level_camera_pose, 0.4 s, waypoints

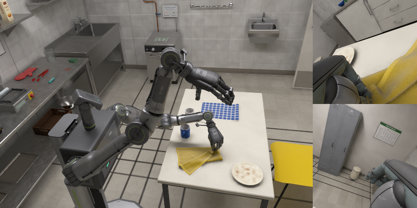R 178 601 884, 25 96 11, 90 -19 -40, 114, tips 18 -13 147, 25 124 148, 5 125 149, -15 125 145, -33 123 122. L 293 1401 1398, 0 100 0, -35 0 94, 0, tips 15 -45 149, 20 -61 149, 5 -61 149, -15 -58 145, -32 -60 130. Camera 1459, -5 57 82, 100 9 0
R545650471525596511590481460114t500500500i500500500m500500500r500500500l500500500 L573850600500600500465500594000t500500500i500500500m500500500r500500500l500500500

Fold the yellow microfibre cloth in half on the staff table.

L574857601500600500465500594000t507464484i503519493m501509495
